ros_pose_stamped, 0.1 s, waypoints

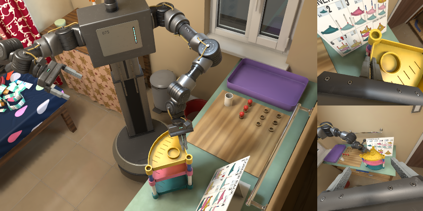R 488 -248 671, 42 74 -53, 87 -49 0, 110. L 671 147 287, 57 -2 -82, -3 -100 0, 5. Base. Camera 1391 -64 1444, -66 11 -75, 27 96 -10
right_pose: {position: {x: 0.4879, y: -0.2477, z: 0.6713}, orientation: {x: -0.756, y: -0.440, z: -0.417, w: 0.244}}
right_gripper: {position: 0.1100}
left_pose: {position: {x: 0.6712, y: 0.1475, z: 0.2868}, orientation: {x: 0.955, y: -0.016, z: 0.297, w: 0.007}}
left_gripper: {position: 0.0049}
base: {forward: 0.0000, left: 0.0000, turn_left: 0.000}

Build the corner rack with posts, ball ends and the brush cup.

right_pose: {position: {x: 0.4885, y: -0.2479, z: 0.6708}, orientation: {x: -0.756, y: -0.441, z: -0.417, w: 0.244}}
left_pose: {position: {x: 0.6722, y: 0.1478, z: 0.2867}, orientation: {x: 0.955, y: -0.021, z: 0.295, w: 0.007}}
left_gripper: {position: 0.0215}
